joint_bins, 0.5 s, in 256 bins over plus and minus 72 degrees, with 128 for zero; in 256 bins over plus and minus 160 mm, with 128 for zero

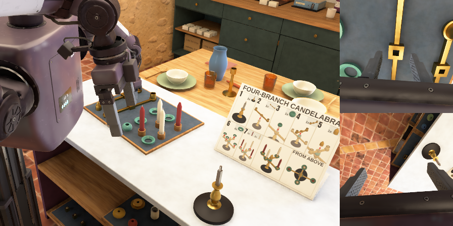R joints 169 40 -111 137 -67 52 -170, 298 -114 495, 20 0 -98, 0 100 0, 110. L joints 66 104 -122 73 -37 19 115, 124 698 60, -1 0 -100, -75 67 0, 50. Torso joints 835. Base. Camera 446 -691 866, -8 85 -52, 99 13 6

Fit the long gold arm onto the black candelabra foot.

128 128 128 128 128 128 128 255 128 118 113 122 144 132 138 115 128 128 128 128
